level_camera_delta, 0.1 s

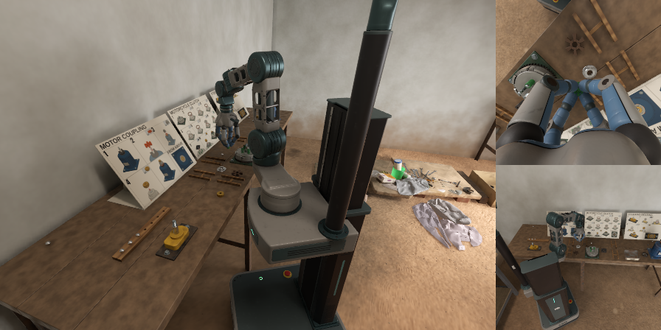R -100 467 1066, 0 100 0, -97 0 24, 10, tips 0 -14 157, 14 0 157, 0 15 157, -15 0 157. Base. Camera 617, 0 49 87, 100 1 0

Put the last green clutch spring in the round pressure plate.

R536503542500504500490t500507497i488500494m500488494r511500494 B500500500
